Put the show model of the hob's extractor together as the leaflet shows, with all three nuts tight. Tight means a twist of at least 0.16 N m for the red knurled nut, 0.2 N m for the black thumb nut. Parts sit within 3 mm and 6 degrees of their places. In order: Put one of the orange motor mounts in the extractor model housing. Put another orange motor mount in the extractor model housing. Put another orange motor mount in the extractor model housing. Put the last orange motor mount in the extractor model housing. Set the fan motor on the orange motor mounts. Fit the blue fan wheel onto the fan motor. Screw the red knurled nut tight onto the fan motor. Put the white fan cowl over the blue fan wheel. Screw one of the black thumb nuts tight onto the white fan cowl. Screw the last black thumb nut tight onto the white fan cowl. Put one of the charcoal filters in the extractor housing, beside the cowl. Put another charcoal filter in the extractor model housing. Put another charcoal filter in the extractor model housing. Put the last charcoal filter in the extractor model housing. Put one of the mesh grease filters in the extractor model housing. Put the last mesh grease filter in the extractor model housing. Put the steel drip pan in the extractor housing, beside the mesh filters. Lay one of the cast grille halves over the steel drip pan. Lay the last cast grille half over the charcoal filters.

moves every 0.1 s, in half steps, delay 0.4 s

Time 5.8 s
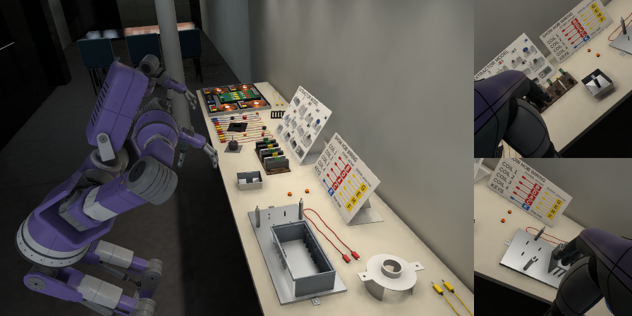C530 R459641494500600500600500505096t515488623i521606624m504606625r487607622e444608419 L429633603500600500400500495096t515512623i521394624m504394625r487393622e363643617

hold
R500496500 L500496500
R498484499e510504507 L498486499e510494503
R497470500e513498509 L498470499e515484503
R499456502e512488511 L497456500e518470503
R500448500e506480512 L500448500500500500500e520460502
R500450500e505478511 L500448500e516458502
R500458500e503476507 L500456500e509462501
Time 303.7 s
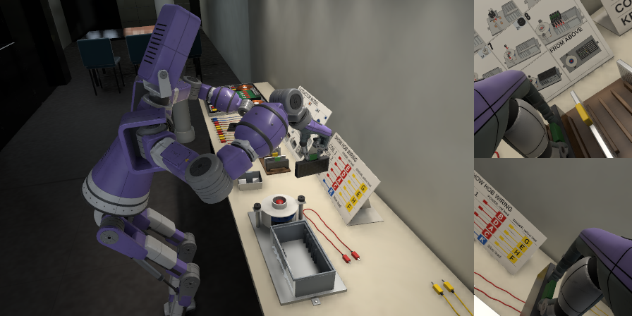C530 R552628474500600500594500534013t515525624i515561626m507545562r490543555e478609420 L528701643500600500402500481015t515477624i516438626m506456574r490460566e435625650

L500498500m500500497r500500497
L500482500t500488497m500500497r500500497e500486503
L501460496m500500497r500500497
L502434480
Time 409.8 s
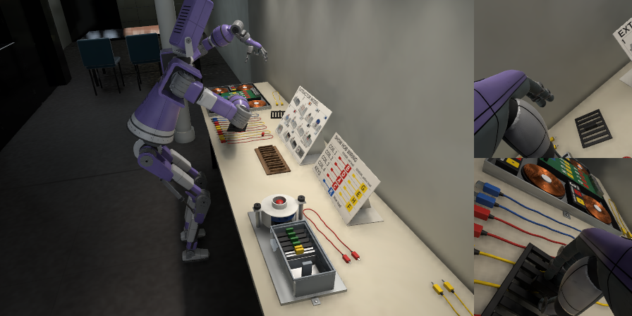C530 R487713733500600500516500599025t515527625i523566626m506567625r490540566e494660634 L520628773500600500400500495096t515512623i524395624m506394625r490460566e431610794

Rt500505500i500493500m500495500 Lt500487500i500512500m500512500
Rt500505500i500498499m500495500 Lt500487500i500511500m500512500
Rt500501500i500500499m500494500 Lt500488500i500512500m500512500
Rt500504498i499494498m500498499 Lt500489500i500512500m500512500
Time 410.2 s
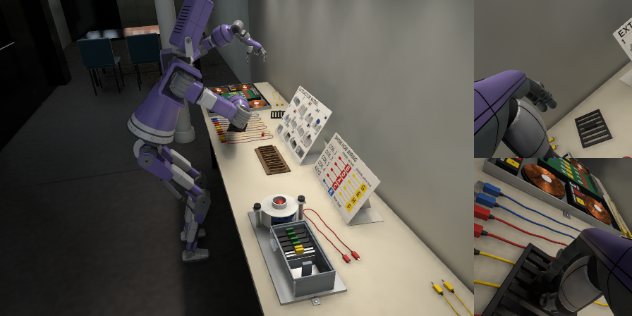C530 R487713733500600500516500599011t515534625i524559626m506561626r490540566e494660634 L520628773500600500400500495075t515499624i524412626m506407625r490460566e431610794

Rt501511496i499491498m500496497r500500498 Lt500490500i500506500m500512500
Rt502518494i498489497m499494496r500500497 Lt500491500i500506500m500505500
Rt502520493i498489496m499493496r500500497 Lt500497500i500503500m500506500
Rr500500497 Lt500497500
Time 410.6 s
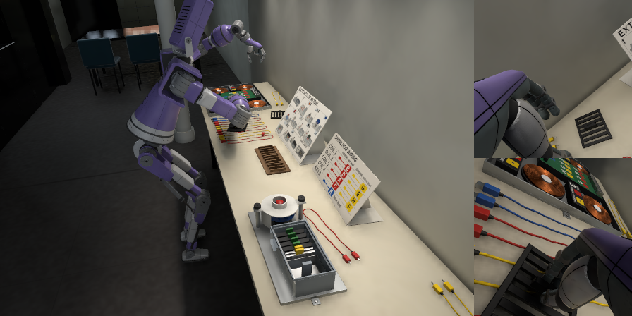C530 R487713733500600500516500599008t515535625i524558626m507557626r490540566e494660634 L520628773500600500400500495047t515485624i524426626m506421626r490460566e431610794

Rr500500497 Lt500499500i500502500m500502500
Rr500500497 Lt501492499i500504499m500503499r500500499
R501490498 L504508501t500499500i500501500m500501500r500500501
R503472495r500501497 L512524501500502500500t500499500i500499500r500500501
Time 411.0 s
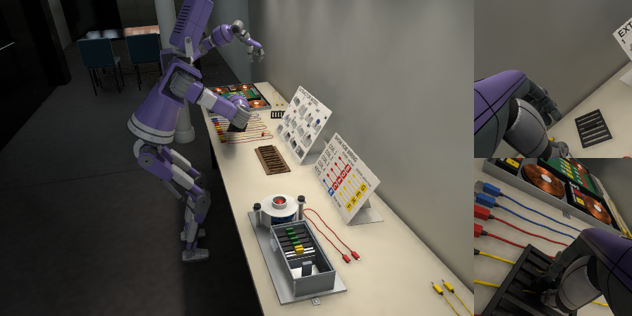C530 R487713733500600500516500599005t515536625i525555626m506556625r490540563e494660634 L520628773500600500400500495030t515476624i524433626m506431626r490460566e431610794

R514454480500504500500e521476481 L522548503500504500500i500498500m500499500
R530440455499512502500e526470457 L531570505500506500500
R540438433499518502500r500501498e524470436 L538584505500506500500i500499500
R544434424500520500500e519470425 L543592506500506500500
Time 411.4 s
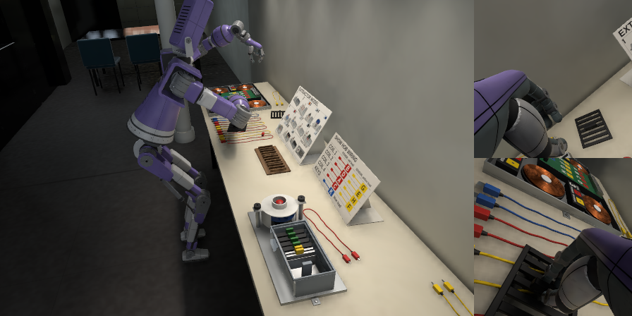C530 R487712732500600500516500599005t515536625i525555626m506557625r490541559e494660634 L521629773500600500400500495023t515472624i524435625m506434625r490460566e431610794

R546436422500520500500e517466424 L544596507500506500500
R546434422500520500500 L544596507501506498500
R547432423499520502500 L544596507501506498500
R546430422499520502500 L543596506501506498500
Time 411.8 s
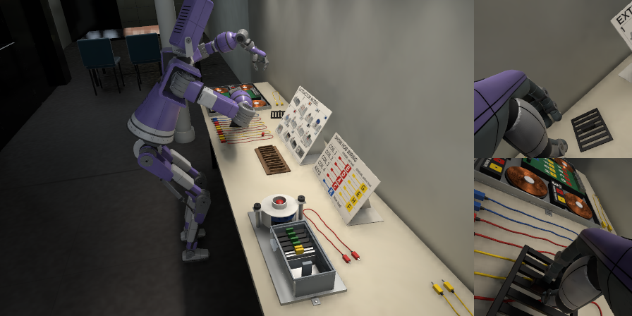C530 R493701722500600500525500597005t515536625i525555626m506557625r490542556e498655626 L528643774499600500400499499025t515473624i524433625m506433625r490460566e433614794

R548430422497520500500 L544596507501506498500
R546430422498520499500 L544596507498506499500
R546430422500522500500 L545596505498506499500e543532474
R546434422500522500500 L545596505501506498500e544534470
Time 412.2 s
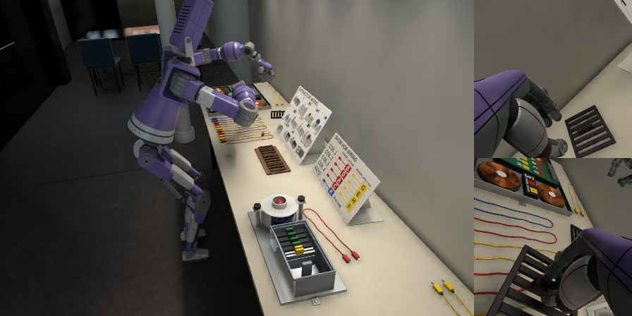C530 R502687707500600500538500592005t515536625i525555626m506557625r490542556e501648611 L537662775499600500400499503025t515473624i524433625m506433625r490460566e439620791

R548434422499520502500e489448433 L543592506501506498500
R547436423499520502500 L533588506501504498500
R547434420500520500500 L522576503501504498500
R545438419500520500500t504519493r499501500 L510556503
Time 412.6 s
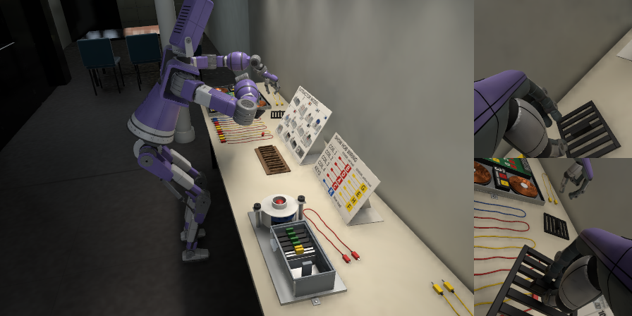C530 R511673691500600500551500586005t514536625i525555626m506557625r490542556e500640597 L546682776499600499400499508025t515473624i524433625m506433625r490460566e447628787

R549436417498520499500 L504530501
R548440419497520500500
R548440419499520502500 L500502500
R548442419500520500500
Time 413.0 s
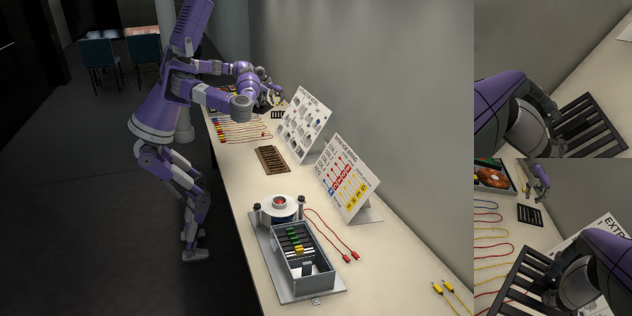C530 R521661675500600500563500578005t514536625i525555626m506557625r490542556e497630584 L552699777500600500401500511025t515473624i524433625m506433625r490460566e455636780

R549442417500522500500e471466462
R549444417500520500500
R551444418498520499500
R549444417498520499500
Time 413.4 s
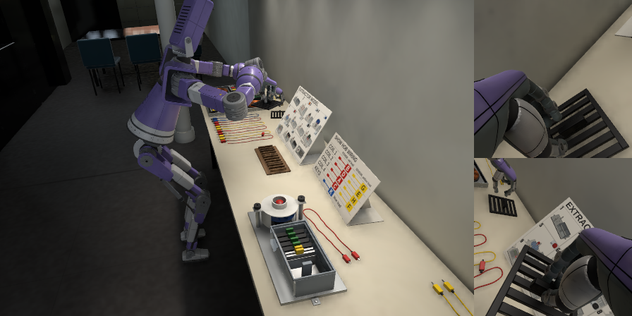C530 R530648658499600500573500568005t515536624i525555626m506557625r489543556e491623574 L552702777500600500401500511025t515473624i524433625m506433625r490460566e456638778

R549442417500522500500
R549442417500520500500
R548448419498520499500t504519493i497489496
R544460424498522499500
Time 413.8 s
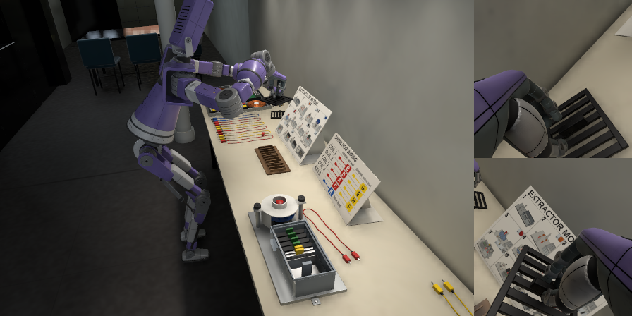C530 R540637641500600500582500557005t515536624i525555626m506557625r489543556e486617567 L552702777500600500401500511025t515473624i524433625m506433625r490460566e456638778

R534482441498520499500
R520508465500514500500
R506522487500508500500
hold
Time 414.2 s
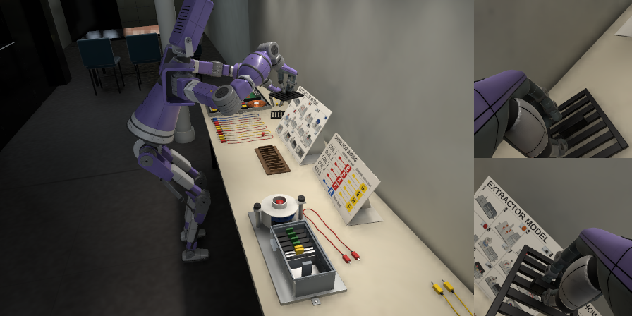C530 R551625622500600500591500542005t515536625i525555626m506557625r489543556e483613565 L552702777500600500401500511025t515473624i524433625m506433625r490460566e456638778

R500502500498502499500
hold
hold
L509510494
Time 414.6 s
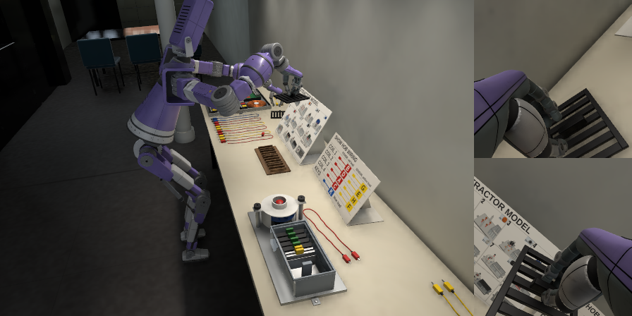C530 R554628617499600500593500536005t515536625i525555626m506557625r489543556e482614564 L552702777500600500401500511025t515473624i524433625m506433625r490460566e456638778

L519518487
L523528482500502500500
L522532483
L514534490
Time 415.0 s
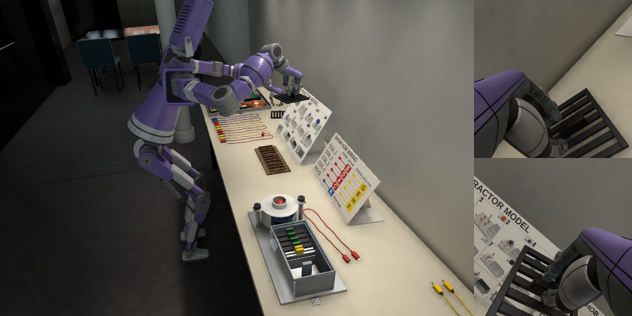C530 R554628617500600500594500535005t515536625i525555626m506557625r489543556e482614564 L552702777500600500401500511025t515473624i524433625m506433625r490460566e456638778

L506534495
L500530500
L500526500500500500500
R500500500t505519493i496488495 L500516500
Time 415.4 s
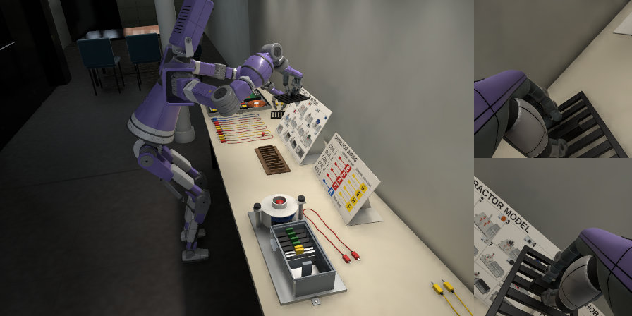C530 R554628617500600500594500535005t515536625i525555626m506557625r489543556e482614564 L556708774500600500401500512025t515473624i524433625m506433625r490460566e461640773

hold
hold
hold
Lt500498500i500502500m500502500
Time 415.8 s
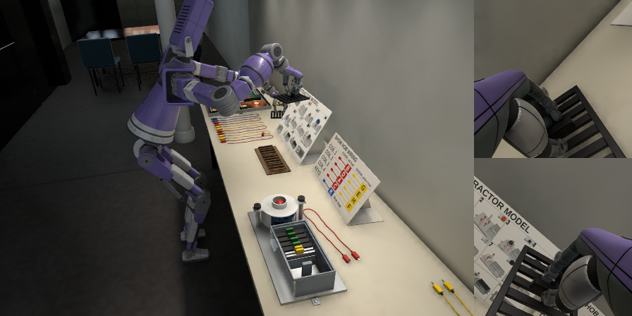C530 R554628618500600500594500535005t515536625i525555626m506557625r489543556e482614564 L557713774500600500401500512025t515473624i524433625m506433625r490460566e463643769

Lt500495500i500505500m500505500
hold
Lt500496500i500505500m500505500
Lt500496500i500505500m500505500
Lt500496500i500505500m500505500
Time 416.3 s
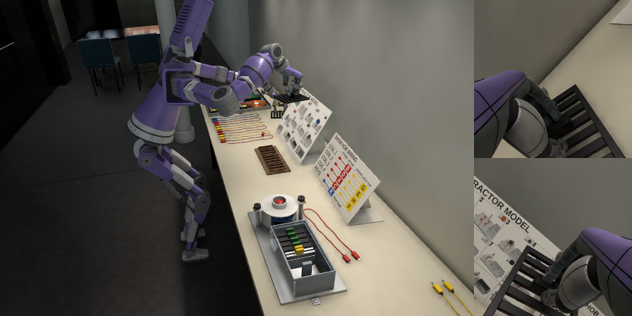C530 R554628617500600500594500535005t515536625i523555626m506556625r489543556e482614564 L557714774500600500401500512023t515472624i524434625m506434625r490460566e463644769

Lt500496500i500501500m500502500
Lt500496500i500499500m500499500
Lt500498499i500503499m500502499
Lt500491497i499506498m500506498r500500498
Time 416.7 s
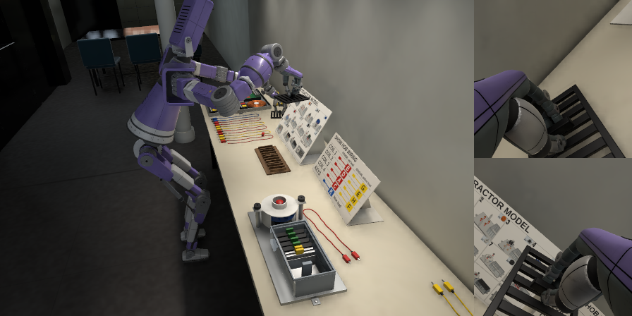C530 R554628617500600500594500535005t515536625i523555626m506556625r489543556e482614564 L557714774500600500401500512012t515467624i524440626m506440625r490460566e463644769

Lt501486494i498509497m500509496r500500497
Rt503519493m500494497 Lt501484494r500500497
L500496500i499508497r500500497
L497478500r500500497
L490454500r500500497
